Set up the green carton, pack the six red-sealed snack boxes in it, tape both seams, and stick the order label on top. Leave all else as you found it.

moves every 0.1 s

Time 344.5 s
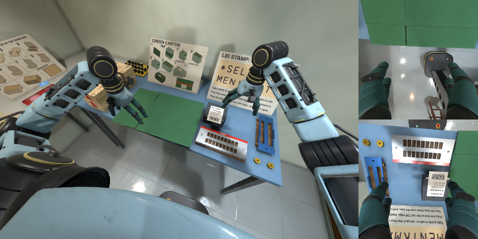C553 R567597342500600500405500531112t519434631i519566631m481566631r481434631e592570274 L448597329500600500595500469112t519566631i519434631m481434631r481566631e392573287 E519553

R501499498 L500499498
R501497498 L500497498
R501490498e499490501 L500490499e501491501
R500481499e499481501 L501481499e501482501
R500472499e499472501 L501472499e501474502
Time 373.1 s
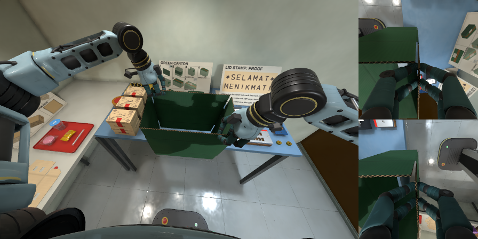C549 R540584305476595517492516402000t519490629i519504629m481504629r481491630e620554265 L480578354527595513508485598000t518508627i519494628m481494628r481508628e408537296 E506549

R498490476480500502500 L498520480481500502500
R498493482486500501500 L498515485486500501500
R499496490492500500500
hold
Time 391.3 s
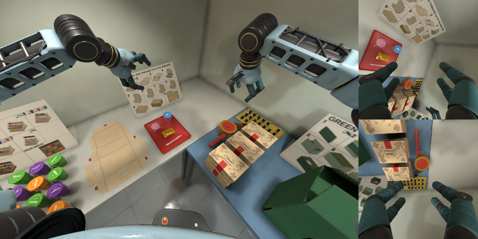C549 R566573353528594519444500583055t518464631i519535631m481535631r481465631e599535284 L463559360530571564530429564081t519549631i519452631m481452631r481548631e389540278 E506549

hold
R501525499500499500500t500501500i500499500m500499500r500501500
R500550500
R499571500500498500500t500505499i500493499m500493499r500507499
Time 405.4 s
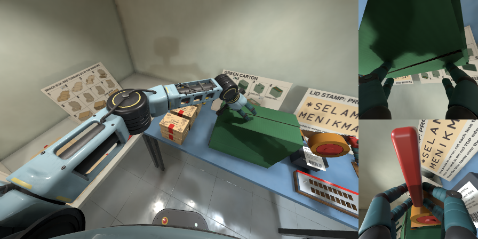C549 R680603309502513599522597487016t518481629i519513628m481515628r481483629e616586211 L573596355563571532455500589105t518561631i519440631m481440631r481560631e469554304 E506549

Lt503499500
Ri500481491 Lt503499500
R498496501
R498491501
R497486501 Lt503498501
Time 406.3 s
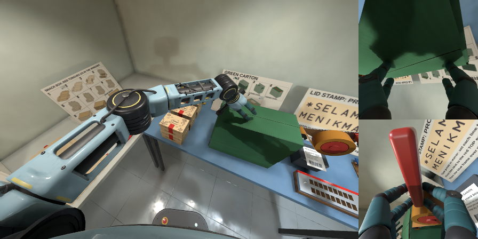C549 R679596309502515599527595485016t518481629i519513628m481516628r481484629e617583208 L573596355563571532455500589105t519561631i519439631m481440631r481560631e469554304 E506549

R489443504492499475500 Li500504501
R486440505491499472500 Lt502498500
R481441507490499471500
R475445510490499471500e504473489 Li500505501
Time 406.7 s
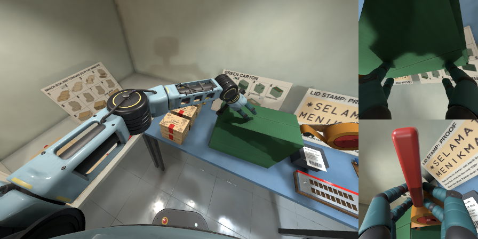C549 R675577311507524597555580476016t518481629i519513628m481516628r481484629e619573202 L573596355563571532455500589105t519560631i519439631m481440631r481560631e470554303 E506549

R468450513489499471500e503475491
R462455516489499471500
R455460518489499471500 Lt502498501
R451464520489499471500 Li500506502
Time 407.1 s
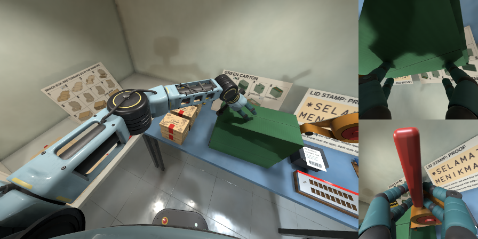C549 R664563315516533593578554468016t518481629i519514628m481516628r481484629e620564199 L573597355563571532455500589105t519561631i519439630m481440631r481560631e470554303 E506549

R448466521489499471500
R448469521489500472500e509484514
R450472520490500474500
R455479518491500476500
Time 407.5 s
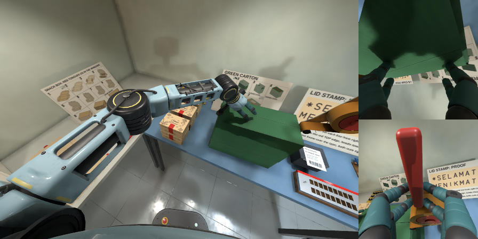C549 R648553322527537589591522463016t518482629i519514628m481516628r481484629e623558202 L574596355563571532455500589105t519560631i519439630m481440631r481560631e470554303 E506549

R461488516492500479500t501514495i499479489 Lt501497501i500507503
R465497514493500482500
R468503512494500485500
R470505511495500488500
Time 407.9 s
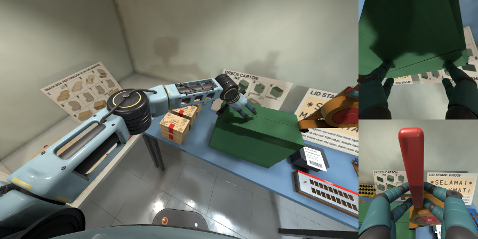C549 R636550327536538585593498462016t519482629i519514628m481515628r481483629e626554208 L574596355563571532455500589105t519560631i519439631m481440631r481560631e470554303 E506549

R470503511497499492500 Li500508502
R470502512 L500502500500500500500
R470502512499499498500 L500498500500501500500
R471502513 L498492497500503500500t500496501i500507502m500505501r500495501
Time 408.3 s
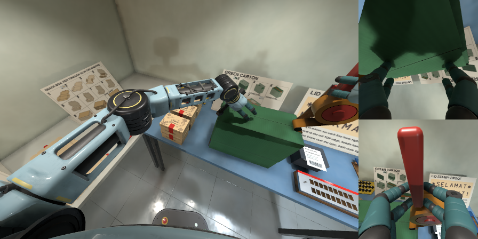C549 R627551330538537585592490463016t519482629i519514628m481515628r481484629e628553214 L574596355563571532455500589103t519560631i519440632m481440631r481560631e471554303 E506549

R471502512499500500500 L496484491500505500500t500489502i500515503m500516503r500484503
R470502512499500500500 L491480480501507500500t499482502i500526502m500530502r500471502e480488507
R468501511 L485483465501506500500t500475501i500536499m500539499r500461499e470484511
R468501511499500499500 L482489457503506499500t500501498i500498497m500496498r500504498e464483511
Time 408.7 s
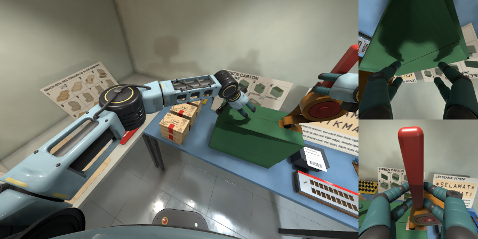C549 R617551334538537585592489463016t519482629i519514628m481515628r481484629e629551221 L572592349565571528460499592062t519543634i519464635m481464634r481536634e464551305 E506549

R469501511 L482496455506506498500t500506497i500488496m500488497r500512497
R472502510499500499500 L487501462512508497500t500510498m500481498
R476501509499500499500 L493507470518510496500
R479501508499500499500 L498512477524511495500
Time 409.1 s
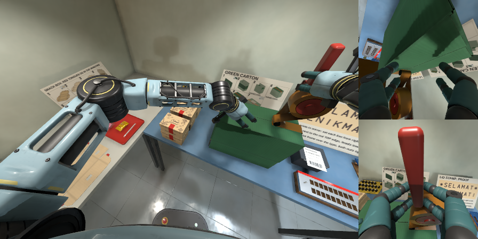C549 R608551337539537584592488463016t519482629i519514628m481515628r481483629e629549230 L568591337569565532467489594079t519548631i519453631m481453632r481547631e455547307 E506549

R480501507499500499500 L501514481527512494500
R480501507 L503515482528512493500
R480501507499500499500 L503514484528512492500
R480501507 L503515484529512492500
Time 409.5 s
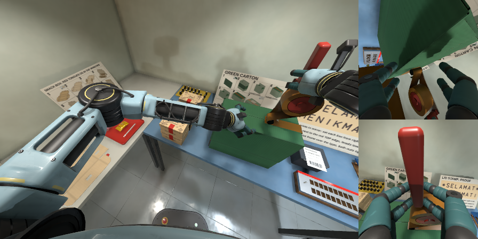C549 R602551340539537584592487463016t519482629i519514628m481515628r481483629e629548238 L569596331578549540478462590080t519548631i519452631m481452631r481548631e451554308 E506549

R481501507499500499500 L503515485529512492500
R481501507 L503515485529512492500
R481501507499500499500e495493521 L503515486529511492500
R481501507 L503517487526510493500
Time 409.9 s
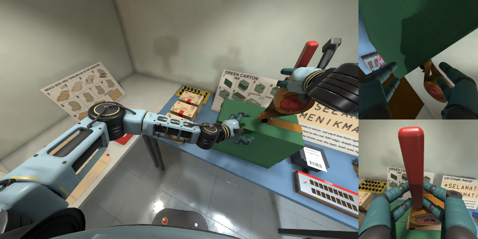C549 R596551342540537584592486463016t519482629i519514628m481515628r481484629e627547244 L571600327586529541486436576080t519548631i519452631m481452631r481548631e448569306 E506549

R480501507 L502519490522508494500
R481501507 L500522493515506496500
R481501507 L499525496
R484501506 L499522498504501499500
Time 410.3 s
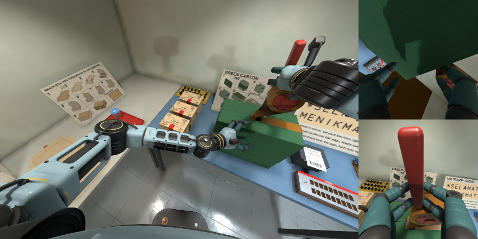C549 R590551345540537584592485463016t519482629i519514628m481515628r481484629e626545251 L572607324591517539488423562080t519548631i519452631m481452631r481548631e447582301 E506549

L499514498
R495501501
Lt501493501
Lt501491501
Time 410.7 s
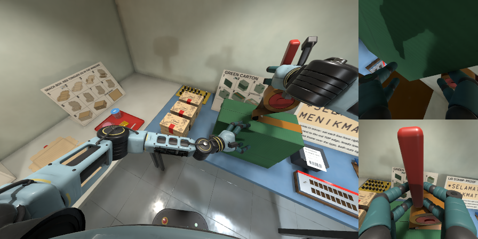C549 R587551346540537584592485463016t519482629i519514628m481515628r481484629e625544254 L572610324591515539488421560087t518555630i519452631m481452631r481548631e447585300 E506549

Lt501489501
R497501501 Lt501488501
R486501505499500499500 Lt502487501
R473501511499500498500 Lt502486501
R463501516498500497500 Lt502485501
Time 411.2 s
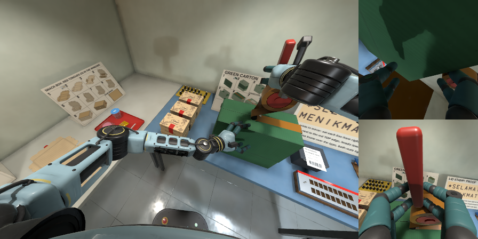C549 R584551347540537584591484463016t519482629i519514628m481515628r481484629e623544258 L572610324591515539488421560085t518554630i519452631m481452631r481548631e447585300 E506549

R458501518498500497500e476491542 Lt502485501
R457501518498500497500e472491542 Lt502484501
R457501517499500497500e470490539 Lt502483501
R457501517499500497500e468491537 Lt501482501
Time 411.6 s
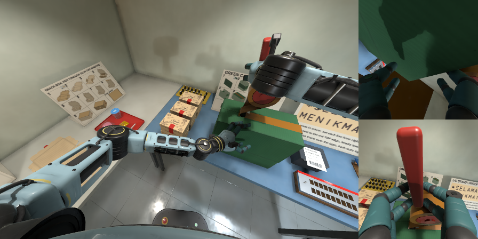C549 R571551353542537583591480463016t519482629i519514628m481515628r481484629e614541272 L572609324591515539488420559084t518552630i519452631m481452631r481548631e447585300 E506549

R457501517499499497500m500476489e467492534
R457501517499499497500e464494533 Lt501481501
R456501518498499495500e461495532
R453503519496500491500e453493533 L499505500t502481501
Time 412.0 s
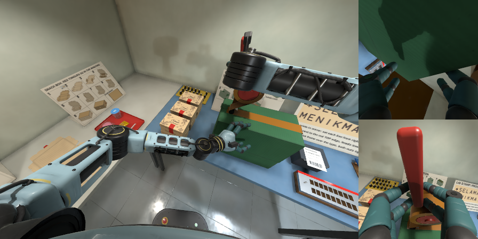C549 R557551358543537582590475464016t519482629i519514628m481516628r481484629e603538283 L572609324591515539487420559083t518551631i519452631m481452631r481548631e447585300 E506549

R450505520494500485500e445491532 Lt502480501
R446507521492500480500e436492531
R444510522491499477500e430493527 Lt502480500
R446514522490499475500e428498522 Lt502479500
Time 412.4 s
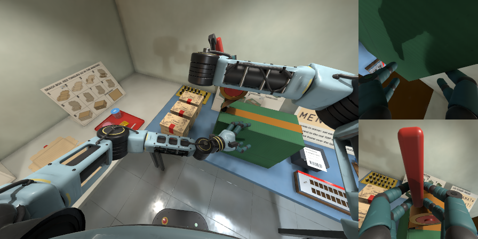C549 R540554365551534579582455466016t519482629i519514628m481515628r481483629e583536293 L572609324591515539487420559082t518550631i519452631m481452631r481548631e448585300 E506549

R449520520490499474500e429503516
R453528518489499474500e430511511 Lt502479500
R457534516489499474500t499513495i500477488r500526487e433518506
R463537514489499475500e438522501 Lt502479500
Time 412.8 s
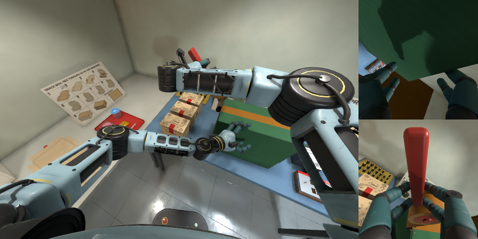C549 R524562371560527575566429473016t519482629i519515629m481514629r481482629e560538297 L572609324591514539487420559082t518550631i519452631m481452631r481548631e448585299 E506549

R470536511490498476500e446523498 L500506499496500500500t502478500
R482526507490497480500
R494516502490496483500
R503508499489496486500
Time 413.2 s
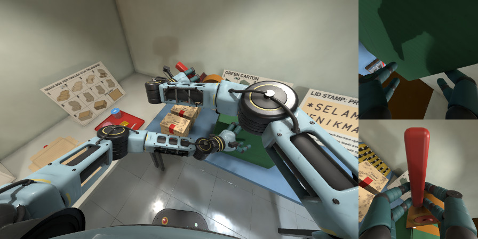C549 R517572374564521574547413483016t518483629i519515629m481514629r481482629e546544296 L573609324591514539487420559081t518549631i519452631m481452631r481548631e448585299 E506549

R508504497490496487500
R508502498492498491500 L500507500t502478499
R507501498495499494500t500510496i500474485m500479488
R505504499
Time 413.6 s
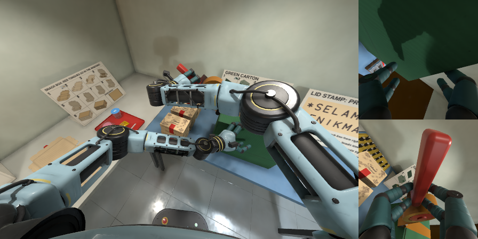C549 R518574374564521574539408492016t519485628i519517630m481513629r481480629e548544296 L572609324591514539487420559080t518548631i519452631m481452631r481548631e448585299 E506549

R504507499
R504511499t499508497i500472484
R504512499
R504513499
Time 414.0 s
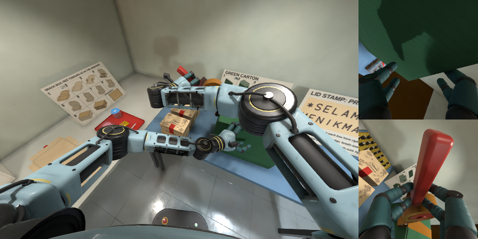C549 R518577374564521574539408493016t519485627i519517630m481513629r481480629e548546296 L572609324591514539488420559080t518548631i519452631m481452631r481548631e448585300 E506549

R504512500
R504508500
R504504499
Lt503479499
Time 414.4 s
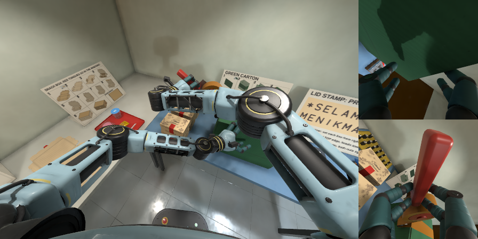C549 R518580374564521574539408493016t519485627i519517630m481513629r481480629e547548297 L572609324591514539488420559080t518548631i519452631m481452631r481548631e448585299 E506549

R504500499
hold
hold
R502489501506502507500t500508498i501471483
R499477501512503517500e503489500 L500507500
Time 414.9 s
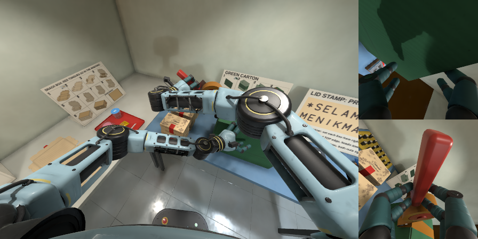C549 R518580374564521574540409492016t519484628i519517630m481513629r481480629e547548297 L572609324591514539488420559080t519548631i519452631m481452631r481548631e448585300 E506549

R498463502516504525500r501529486 L500505500t502479499
R498455501517504529500t500511496i501475485m501481489r501530485 L500502500
R502446500516503531500 L500498500
R506439498515502532500 L500494499t501480500
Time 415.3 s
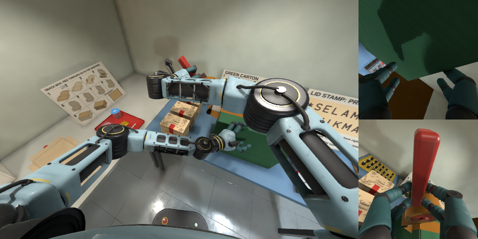C549 R516567374559528576566429474016t519483629i519515629m481512628r481480629e551542297 L572608324591515539488420559077t520545631i519452631m481452631r481548631e448584300 E506549

R508434496514500531500e531473497 L500491499
R509433495513499530500e528473496 L501489498t500486500
R510439494510498523500e526476494 L501488497t500490500
R512447493506496515500e524480494 L501488498t500495500
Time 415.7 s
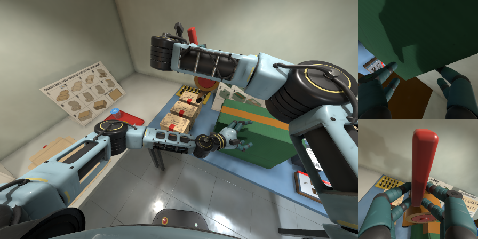C549 R518546373547536581586461467016t519483629i519515629m481512628r481480629e561533295 L572604324591516539487422561065t520533632i519452631m481452631r481548631e447581301 E506549

R514461492500493502500 L501491498t500501500
R515473491494490491500 L499493499t499511500
R516484491490487481500 L497496497t499515500
R517491491487485474500 L493497495t499514499
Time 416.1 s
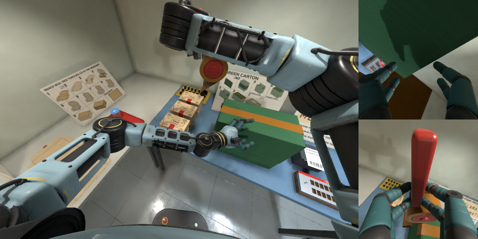C549 R523535371540537584587457477016t519483629i519515629m481513628r481480629e569528293 L572602323591516539487422562072t519540632i519452631m481452631r481548631e446579302 E506549

R518494491486485471500 L486497490
R518497491486485469500e521488491 L479496485
R518497490486485469500e521488490 L471494482500499499500
R517498490486484469500e522489489 L464493482499498499500t500499500i500502500m500501500r500499500
